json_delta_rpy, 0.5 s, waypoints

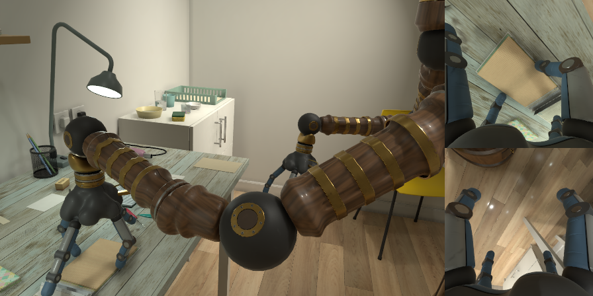R 434 -395 674, 10 17 -98, 97 -22 6, 195, tips 0 -110 179, 109 0 179, 0 109 179, -109 0 179. L 812 255 774, 0 1 -100, -100 4 0, 97, tips 0 58 179, 143 0 161, 0 -58 178, -145 0 158. Camera 356 839 1275, 26 -91 -32, -96 -29 3

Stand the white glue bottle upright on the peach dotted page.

{"right": {"position": {"x": 0.1, "y": 0.2, "z": 0.0}, "rotation": {"roll": -0.1, "pitch": -0.1, "yaw": 0.0}, "index": {"index_x": -0.1, "index_y": 0.0, "index_z": 0.0}, "ring": {"ring_x": 0.1, "ring_y": 0.0, "ring_z": 0.0}}, "left": {"position": {"x": 0.3, "y": -0.1, "z": 48.1}, "grip": 0.49, "thumb": {"thumb_x": 0.0, "thumb_y": -0.8, "thumb_z": -0.3}, "index": {"index_x": 3.4, "index_y": 0.0, "index_z": -3.3}, "middle": {"middle_x": -0.1, "middle_y": -0.2, "middle_z": 0.0}, "ring": {"ring_x": -0.8, "ring_y": 0.0, "ring_z": -0.4}}}
